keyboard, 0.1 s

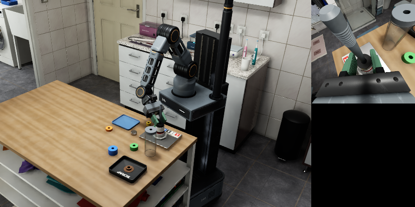R 48 891 1397, 47 50 -73, -84 1 -54, 36. Base. Camera 1001, 1 49 87, 100 -3 0

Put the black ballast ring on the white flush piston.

> z23
